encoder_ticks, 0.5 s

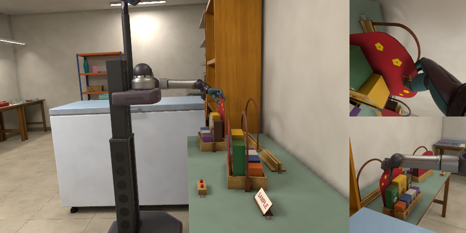R joints -90 104 -89 80 47 49 6, 552 266 292, 17 -78 -60, 98 17 5, 0, tips 15 39 125, 24 54 126, 7 54 125, -10 42 57, -22 41 53. Torso joints 894. Base. Camera 386 -1546 523, -9 98 -17, 100 8 -5
1025,3231,1035,2959,2582,2605,2120,0,15,39,125,24,54,126,7,54,125,-10,42,57,-22,41,53,894,0,0,2048

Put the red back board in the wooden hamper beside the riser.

1022,3216,1061,3002,2617,2549,2085,0,16,47,122,23,49,125,6,50,124,-10,43,57,-21,41,53,894,0,0,2048
